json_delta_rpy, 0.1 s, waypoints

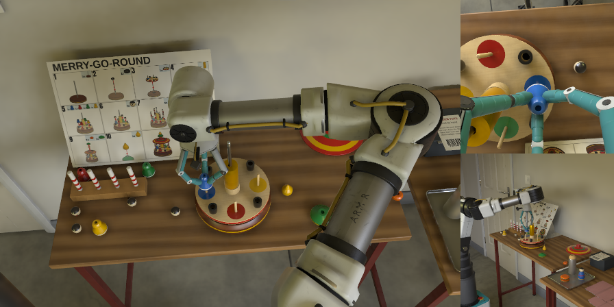R 508 -151 124, -2 1 -100, 65 76 0, 14, tips 0 -12 199, 12 7 199, -11 7 199. Base. Camera -40 -152 979, 58 -7 -81, -18 -98 -4

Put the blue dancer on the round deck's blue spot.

{"arm": {"position": {"x": -0.2, "y": -0.1, "z": -15.2}, "grip": 0.00, "thumb": {"thumb_x": 0.0, "thumb_y": 9.8, "thumb_z": -3.2}, "index": {"index_x": -15.3, "index_y": -8.3, "index_z": -6.0}, "middle": {"middle_x": 14.3, "middle_y": -8.3, "middle_z": -5.5}}}
